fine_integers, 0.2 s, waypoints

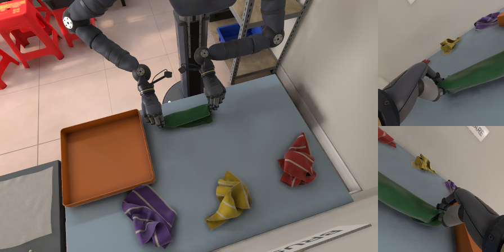R 387 -280 35, 41 4 -91, 91 0 41, 0, tips 17 35 124, 24 48 125, 6 45 124, -10 43 56, -22 42 51. L 374 -51 34, 41 -3 -91, -91 -11 -40, 0, tips 14 -35 124, 24 -48 125, 6 -46 124, -10 -43 56, -22 -42 51. Base. Camera 829 -262 847, -44 10 -89, 28 96 -3
38710,-28005,3532,19981,20071,4662,0,1694,3509,12393,2399,4836,12504,573,4494,12366,-1004,4337,5568,-2188,4194,5097,37412,-5109,3448,-21114,19082,-4789,0,1425,-3502,12384,2358,-4767,12489,641,-4565,12357,-1043,-4282,5596,-2186,-4191,5099,0,0,0

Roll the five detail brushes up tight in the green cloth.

37632,-28058,2984,20278,20371,4120,0,1657,4919,11900,2108,4001,12151,514,4123,12132,-1042,4296,5558,-2125,4113,5159,36434,-5168,3005,-21478,19374,-4325,0,1689,-5038,11906,2088,-3981,12158,596,-4213,12154,-1064,-4314,5566,-2117,-4109,5089,1,-1,-3
